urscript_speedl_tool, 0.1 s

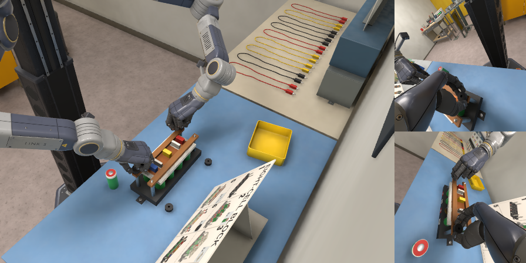R -138 773 568, -2 100 -1, 86 2 51, 17, tips 17 29 125, 24 61 126, 6 62 125, -10 42 57, -22 41 52. L -15 774 750, 0 100 0, 96 0 29, 17, tips 14 -31 125, 25 -63 125, 5 -63 125, -10 -41 58, -22 -40 53. Base. Camera 889, 4 73 68, 100 -5 0

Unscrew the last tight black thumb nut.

speedl(in_tool([0.012, 0.008, 0.002, -0.01, 0.03, -0.93]), a=5) # right
rq_move(249) # right
set_thumb([-0.013, -0.003, 0.000]) # right
set_index([0.000, 0.000, 0.000]) # right
set_middle([0.011, 0.012, 0.002]) # right
set_ring([0.000, 0.000, 0.000]) # right
set_little([0.000, 0.000, 0.000]) # right
speedl(in_tool([0.003, 0.002, -0.008, -0.04, 0.01, -0.97]), a=5) # left
rq_move(250) # left
set_thumb([0.000, 0.000, 0.000]) # left
set_index([0.000, 0.000, 0.000]) # left
set_middle([0.000, 0.000, 0.000]) # left
set_ring([0.000, 0.000, 0.000]) # left
set_little([0.000, 0.000, 0.000]) # left
set_base([0.000, 0.000, 0.00])
